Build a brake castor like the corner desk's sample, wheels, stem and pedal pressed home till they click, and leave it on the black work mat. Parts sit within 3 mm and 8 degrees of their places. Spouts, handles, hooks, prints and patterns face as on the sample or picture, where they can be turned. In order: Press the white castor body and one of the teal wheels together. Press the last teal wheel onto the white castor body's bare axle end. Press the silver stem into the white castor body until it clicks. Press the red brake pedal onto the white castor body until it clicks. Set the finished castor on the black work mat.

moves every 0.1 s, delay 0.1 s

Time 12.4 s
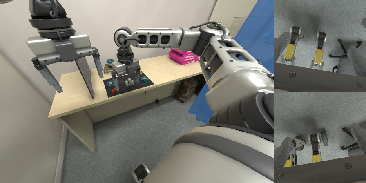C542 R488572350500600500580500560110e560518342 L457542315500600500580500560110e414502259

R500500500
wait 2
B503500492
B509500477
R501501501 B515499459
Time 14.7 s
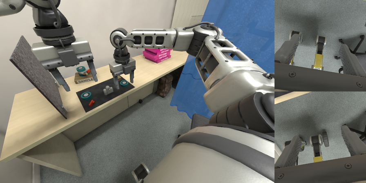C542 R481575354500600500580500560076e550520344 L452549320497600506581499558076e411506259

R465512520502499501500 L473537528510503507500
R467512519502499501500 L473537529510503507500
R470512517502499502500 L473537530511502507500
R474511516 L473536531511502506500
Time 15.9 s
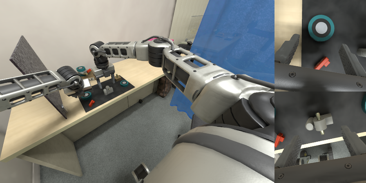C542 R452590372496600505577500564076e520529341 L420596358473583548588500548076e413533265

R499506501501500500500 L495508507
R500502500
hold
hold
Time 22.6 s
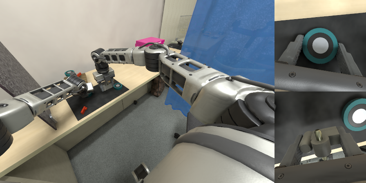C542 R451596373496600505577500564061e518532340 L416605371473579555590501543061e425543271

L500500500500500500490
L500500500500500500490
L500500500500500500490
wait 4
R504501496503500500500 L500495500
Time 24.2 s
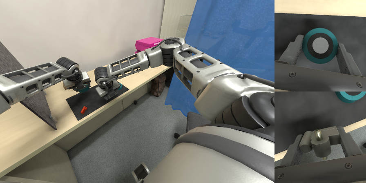C542 R461600357491588546580479556061e533528344 L419586362476589540581496559061e419530269

R496495483519502502500 L507474478490486490500
R492493486519502502500 L508474478490487490500
R488490488518502502500 L507474478490487491500
R483487489518502503500 L508474478489486491500
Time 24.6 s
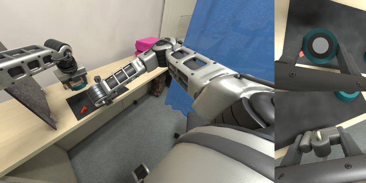C542 R457597351490572569582467547061e523528341 L422575352482596522566495575061e420523269

R479485490519502503500 L509475478490486491500
R474482493519502502500 L508477481491488492500
R470479495519502502500 L505481484493491493500
R465475498518502502500e459491475 L504488490495494496500
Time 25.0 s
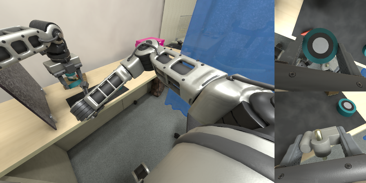C542 R447589348490549586585459534061e507529334 L425565344492599506552499586061e421518269

R462472499517501503500e460489472 L501494495498497498500
R465471501514501502500 L501498499499499499500
R472475503510501501500
R483484503505500501500
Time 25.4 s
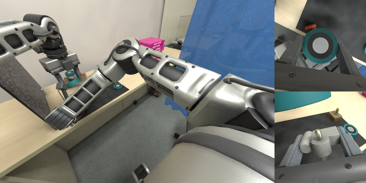C542 R432578348491530595587456523061e493525324 L426564343494600504549500587061e422517269

R493492502
R498497501
hold
hold
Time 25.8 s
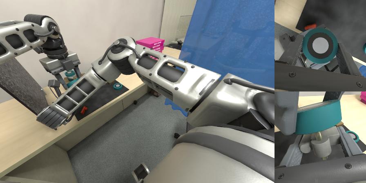C542 R430576349490529595587456523061e492525323 L425564343494600504549500587061e422517269

hold
R499498500
R498496501500501501500
R497494501
R497494502
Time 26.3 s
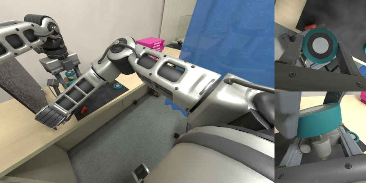C542 R429575349490529595588457522061e492524323 L425564343494600504549500587061e422517269

R497494502
R497494502
R496493502
R496493502
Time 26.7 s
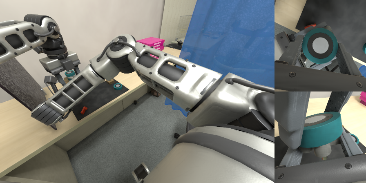C542 R428572350490529595587457522061e492523323 L425564343494600504549500587061e422517269

R496493501
R496492500
R496490500
R495488500
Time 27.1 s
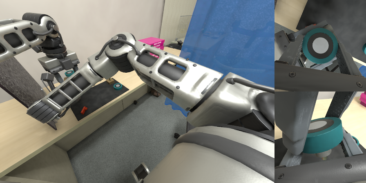C542 R427570350490529595587457522061e492522322 L425563343493600504549500587061e422517269

R494487500
R494486501
R495487501
hold
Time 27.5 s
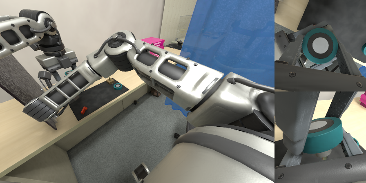C542 R426569350490529595587456522061e491521322 L424561343493600504549500587061e422516269

hold
R494485498
R493482495
R493482495
hold
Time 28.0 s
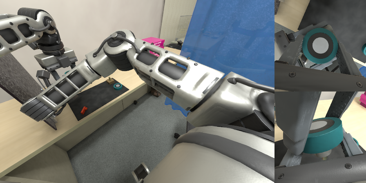C542 R426568349491530595587456522061e491520321 L423560342492600503549501587061e422516269

hold
R493480494
R492476491
R491476491
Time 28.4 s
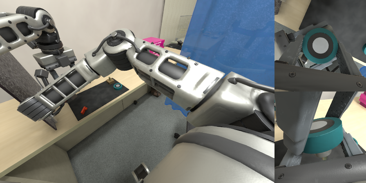C542 R426567349491530595587456522061e491519321 L423559342492600503549501587061e423515269

hold
hold
R491477491
R490474489
R490474489
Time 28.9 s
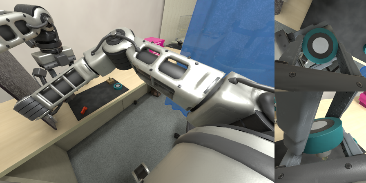C542 R425566348492531595587456522061e491519321 L423558341492600502549502587061e423515269

hold
hold
R493483494502498501500
R496490499501499500500
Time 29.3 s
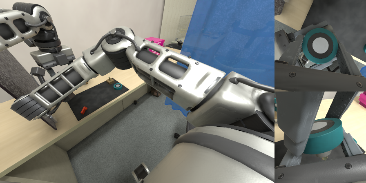C542 R425566348492531595587456522061e491519321 L423558341492600502549502587061e423515269

R498497502501499500500
R499501504
R501504503
R503506502
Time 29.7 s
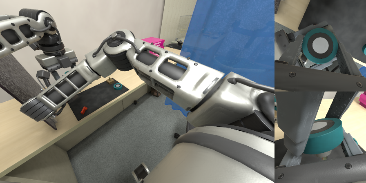C542 R426569350491529595587455522061e491521322 L424562343493600503548501588061e423516270

R505508500
R505508499
R503506499
hold
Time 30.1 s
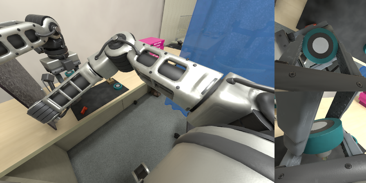C542 R428572350492529595587455521061e491522322 L426564343493600503549501587061e422518270

hold
hold
R500500500500500500500
hold
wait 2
